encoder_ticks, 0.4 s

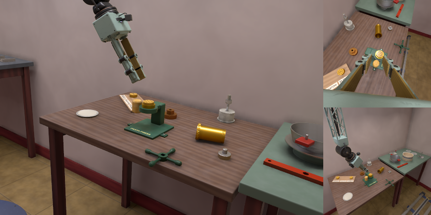R joints 44 41 137 40 -31 -3, 429 -546 975, 8 -53 -84, -99 -14 0, 45. Torso joints 239. Camera -471 -1132 1198, 84 44 -31, 48 -87 7
2554,2513,3604,2499,1699,2016,45,239

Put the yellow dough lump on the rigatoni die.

2595,2535,3566,2480,1707,1998,35,238
